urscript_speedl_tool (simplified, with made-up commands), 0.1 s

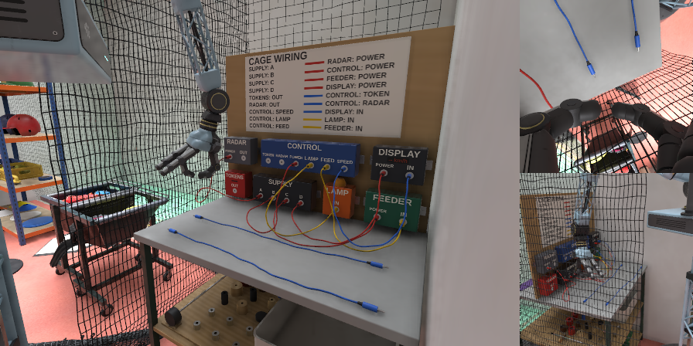R -230 230 961, -28 96 -2, -80 -24 -55, 13, tips 0 -19 158, 30 125 156, 0 17 160, -30 125 157. Base. Camera 390, 0 22 98, 100 0 0

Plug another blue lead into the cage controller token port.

speedl(in_tool([0.021, -0.031, 0.095, 0.18, 0.10, -0.63]), a=5)
rq_move(233)
set_thumb([0.000, 0.000, 0.000])
set_index([0.000, 0.000, 0.000])
set_middle([0.000, 0.000, 0.000])
set_ring([0.000, 0.000, 0.000])
set_base([0.000, 0.000, 0.00])
